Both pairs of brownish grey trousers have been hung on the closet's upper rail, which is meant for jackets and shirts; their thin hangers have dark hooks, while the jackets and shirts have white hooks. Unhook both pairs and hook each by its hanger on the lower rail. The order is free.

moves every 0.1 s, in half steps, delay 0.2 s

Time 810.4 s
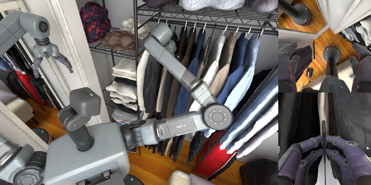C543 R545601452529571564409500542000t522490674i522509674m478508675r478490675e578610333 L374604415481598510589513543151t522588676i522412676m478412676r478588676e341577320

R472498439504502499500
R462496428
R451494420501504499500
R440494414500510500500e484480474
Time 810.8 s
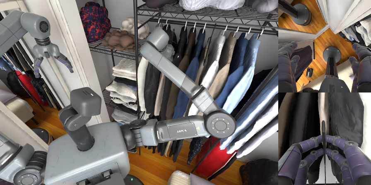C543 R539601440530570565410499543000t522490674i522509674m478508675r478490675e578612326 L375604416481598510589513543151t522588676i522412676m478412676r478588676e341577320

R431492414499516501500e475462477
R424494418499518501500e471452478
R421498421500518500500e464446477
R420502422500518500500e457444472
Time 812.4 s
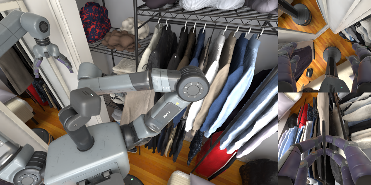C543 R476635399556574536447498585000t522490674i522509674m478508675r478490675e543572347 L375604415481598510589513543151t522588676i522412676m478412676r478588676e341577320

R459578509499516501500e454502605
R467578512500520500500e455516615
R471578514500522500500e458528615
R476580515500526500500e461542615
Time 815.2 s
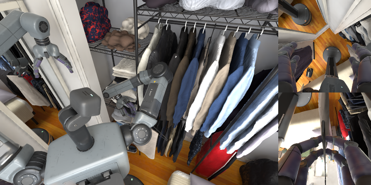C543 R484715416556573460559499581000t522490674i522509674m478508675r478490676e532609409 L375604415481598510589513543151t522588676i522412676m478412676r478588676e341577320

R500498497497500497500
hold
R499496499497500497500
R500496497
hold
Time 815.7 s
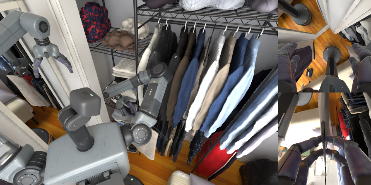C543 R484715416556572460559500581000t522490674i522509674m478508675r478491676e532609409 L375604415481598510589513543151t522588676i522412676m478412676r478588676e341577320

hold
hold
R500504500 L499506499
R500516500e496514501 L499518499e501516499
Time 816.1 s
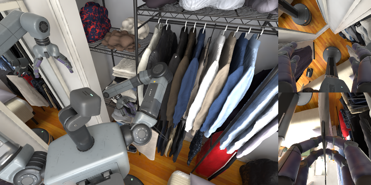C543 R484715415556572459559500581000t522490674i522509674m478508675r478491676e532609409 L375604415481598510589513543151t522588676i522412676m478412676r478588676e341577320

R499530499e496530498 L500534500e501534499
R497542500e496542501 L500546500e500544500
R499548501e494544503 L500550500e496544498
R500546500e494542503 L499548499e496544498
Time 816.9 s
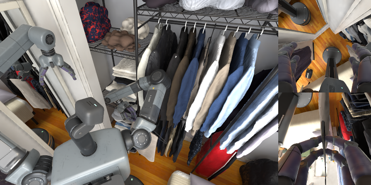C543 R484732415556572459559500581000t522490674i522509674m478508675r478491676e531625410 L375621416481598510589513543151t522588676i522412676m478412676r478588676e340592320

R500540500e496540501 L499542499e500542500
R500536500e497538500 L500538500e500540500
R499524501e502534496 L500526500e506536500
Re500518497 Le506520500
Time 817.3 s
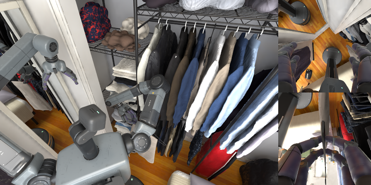C543 R484741415556572459559500581000t522490674i522509674m478508675r478491676e532634410 L375630415481598510589513543151t522588676i522412676m478412676r478588676e340601320

Ri501473486m500466478r501533480
hold
hold
hold
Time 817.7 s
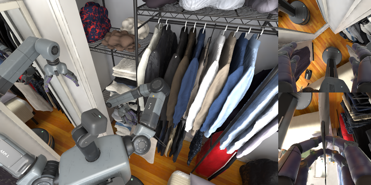C543 R484743416556573459559500581000t522490674i522509674m478508675r478490676e532636409 L375632416481598510589513543151t522588676i522412676m478412676r478588676e341604320

R509508497497498497500
R523518495499496499500
R537526489500496500500
R547534488501494501500
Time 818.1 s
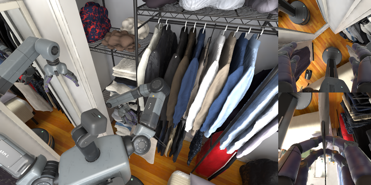C543 R485744415556572460558500581000t522490674i522509674m478508675r478491676e534637409 L374632416481598510589513543151t522588676i522412676m478412676r478588676e341604320

R560546487501492501500
R570556483501490501500
R575562480503488503500
R578566478503486503500
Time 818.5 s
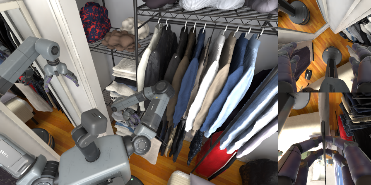C543 R497754413555575464554500584000t522490674i522509674m478508675r478491676e544641405 L375632415481598510589513543151t522588676i522412676m478412676r478588676e341604320

R580568476503484503500 L500500497
R580570473503480503500
R577570470501478501500
R574570470501478501500
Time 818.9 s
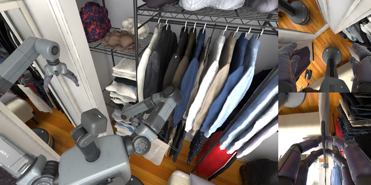C543 R514769408555578471545501589000t522490675i522509675m478508675r478490676e556648398 L375632415481598510589513543151t522588676i522412676m478412676r478588676e341604320

R574570470501478501500
R573572472501476501500
R570570472501474499500
R566564473501476499500
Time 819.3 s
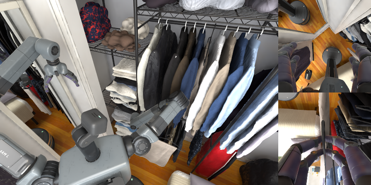C543 R531786402557580481530501595000t522490675i522509675m478508675r478490676e562652394 L375632415481598510589513543151t522588676i522412676m478412676r478588676e341604320

R556554477501478499500
R544546480500480497500
R531534484500484497500
R523522489500490497500
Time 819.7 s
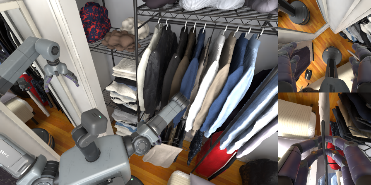C543 R544800397559581491514501599000t522490675i522509675m478508675r478490676e562656395 L375632415481598510589513543151t522588676i522412676m478412676r478588676e341604320

R511510495
R501500499500498500500
R497496500
hold
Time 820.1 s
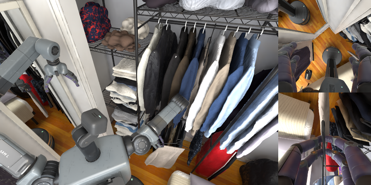C543 R548805395559580495507501600000t522490675i522509675m478508675r478490676e563658395 L375632415481598510589513543151t522588676i522412676m478412676r478588676e341604320

hold
hold
hold
R499496501
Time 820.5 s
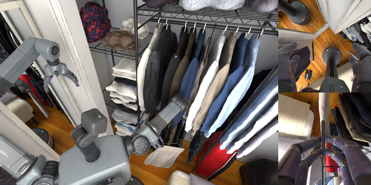C543 R548805395559581495507501600000t522490675i522509675m478508675r478490676e563657395 L375632415481598510589513543151t522588676i522412676m478412676r478588676e341604320

Re496496507
R499494501503500497500
hold
hold
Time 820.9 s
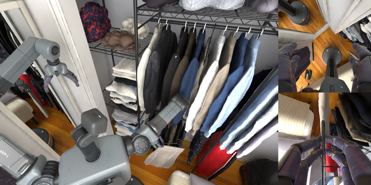C543 R548805396559581495507501600000t522490675i522509675m478508675r478490676e562657395 L375632415481598510589513543151t522588676i522412676m478412676r478588676e341603320

R506504494500496497500
R513514490500494497500
R520522486500490497500e516528488
R524528485499486496500e535542470
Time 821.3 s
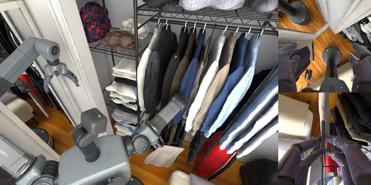C543 R549806395559581497505500600000t522490675i522509675m478508675r478490676e563659395 L375632415481598510589513543151t522588676i522412676m478412676r478588676e341604320

R529534481499482496500e546554453
R532538478502480496500e552556442
R533540479502480496500e548556437
R533538479500480494500e541552436
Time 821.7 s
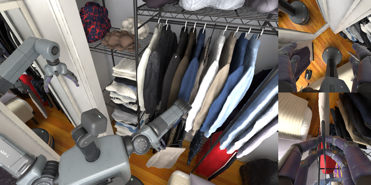C543 R554813392560580503494501600000t522490675i522509675m478508675r478490676e571669386 L375632416481598510589513543151t522588676i522412676m478412676r478588676e341604320

R533536479502480496500e532544441
R532532481502480496500e525536448
R534532481502480496500e521530452
R537532481503478494500t500519490i500474487r500534479
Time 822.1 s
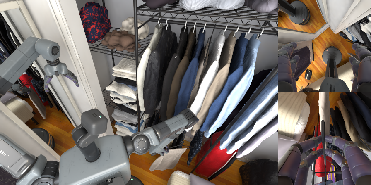C543 R562822388560579512479501598000t522490675i522509675m478508675r478490676e578679374 L375632415481598510589513543151t522588676i522412676m478412676r478588676e341604320

R541530482503476494500
R544528483503476494500
R548522487503478494500e503506489
R548518490503478494500e500502497
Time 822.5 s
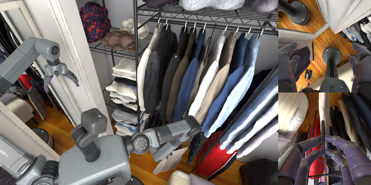C543 R571830385559577523463500593000t522490675i522509675m478508675r478491676e581684366 L375632415481598510589513543151t522588676i522412676m478412676r478588676e341604320

R551516495503476494500
R555514497503476494500
R557514498503478494500
R557514501504478493500
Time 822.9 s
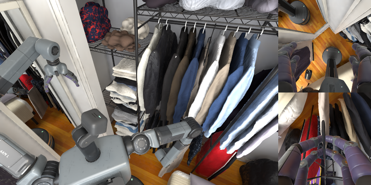C543 R582835384556576534448501585000t522490674i522509675m478508675r478491676e581684365 L375632416481598510589513543151t522588676i522412676m478412676r478588676e341604320

R558512505504478493500
R559510510506478494500e499506493
R562508513504478496500
R563506517504476496500
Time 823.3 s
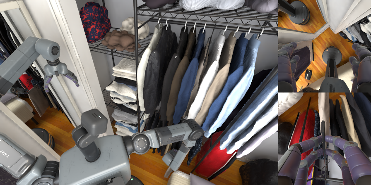C543 R595838385552573544434501575000t522490674i522509675m478508675r478491676e582686363 L375632415481598510589513543151t522588676i522412676m478412676r478588676e341604320

R566502514504478496500
R565498513503482497500
R565496513501484499500
R565494515503484497500
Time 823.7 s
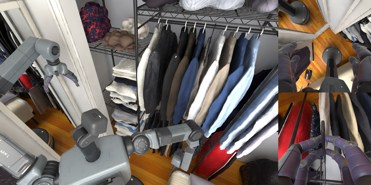C543 R608840389544572554423501563000t522490674i522509675m478508675r478490676e582686362 L375632416481598510589513543151t522588676i522412676m478412676r478588676e341604320

R562492518503484497500
R559492518503486497500
R552492514501490499500
R544492511501492499500
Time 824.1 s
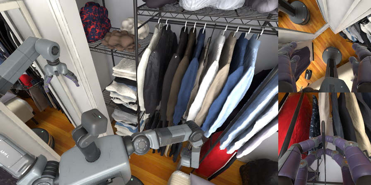C543 R622840392537572558415501553000t522490674i522509675m478508675r478491676e582687361 L375632415481598510589513543151t522588676i522412676m478412676r478588676e341604320

R532490511
R522490509503498497500
R513492505
R503496500504500499500
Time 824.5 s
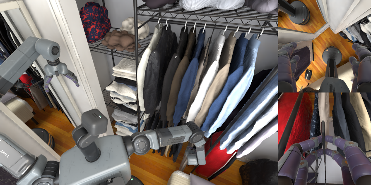C543 R631839395534572560413501549000t522490674i522509675m478508675r478491676e582688360 L375632415481598510589513543151t522588676i522412676m478412676r478588676e341604320

hold
R499496499
R501496501
R512496513504496499500
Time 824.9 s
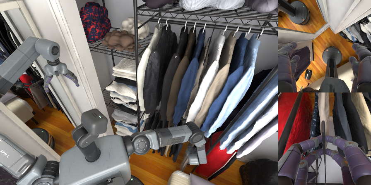C543 R632839395534572560413500549000t522490674i522509675m478508675r478490676e582688360 L375632415481598510589513543151t522588676i522412676m478412676r478588676e341604320

R523496527504494499500
R532494539501492499500
R534494545501492499500
R533494546
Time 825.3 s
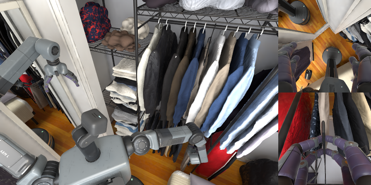C543 R636839400532572561411500546000t522490674i522509675m478508675r478490676e582690359 L375632415481598510589513543151t522588676i522412676m478412676r478588676e341604320

R527494546501498499500
R523492544
R520490539
R515488533504500499500
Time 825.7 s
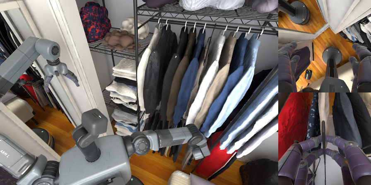C543 R642838410529573562410500543000t522490674i522509675m478508675r478491676e582693359 L375632415481598510589513543151t522588676i522412676m478412676r478588676e341604320

R514484531
R514478529506500497500
R512474527507500496500
R509470521509500495500i500475488m500466477r500534478
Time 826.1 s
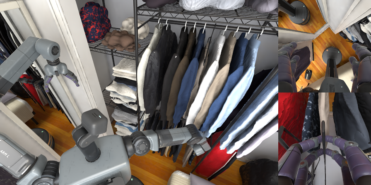C543 R646836417529573562409500543000t522490674i522509675m478508675r478490676e581693360 L375632415481598510589513543151t522588676i522412676m478412676r478588676e341604320

R507466516511500495500
R504464510511500495500
R503466506510498496500
R500468500510498496500
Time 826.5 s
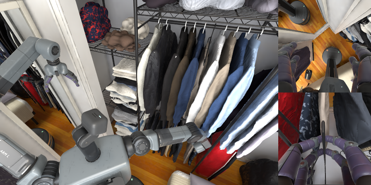C543 R648830421531569565410500543000t522490674i522509675m478508675r478491675e581689362 L375632416481598510589513543151t522588676i522412676m478412676r478588676e341604320

R497474494510500496500
R493480484510500496500
R491486476510500496500
R489498474
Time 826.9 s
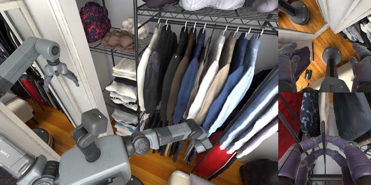C543 R648824421532566568409500542000t522490674i522509675m478508675r478491675e581685365 L375632416481598510589513543151t522588676i522412676m478412676r478588676e341604320

R489508477507500496500
R490514481
R492518483
R493518487503500500500
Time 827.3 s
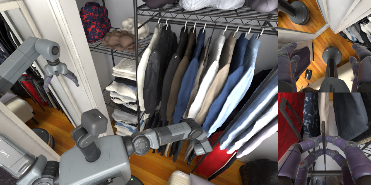C543 R646825416533563570410500543000t522490674i522509675m478508675r478491675e582686363 L375632415481598510589513543151t522588676i522412676m478412676r478588676e341604320

R493518487
R495516491
R496516496
R499508499503500497500
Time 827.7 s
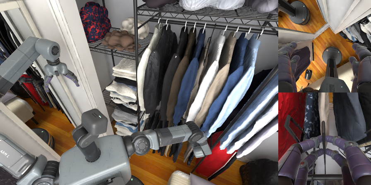C543 R644830414533564569409500543000t522490674i522509675m478508675r478491675e582690360 L375632415481598510589513543151t522588676i522412676m478412676r478588676e341604320

hold
hold
R497502497499500501500t500514494i500480492m500473484r500527485
Rt500505498i500493498m500490496r500510496
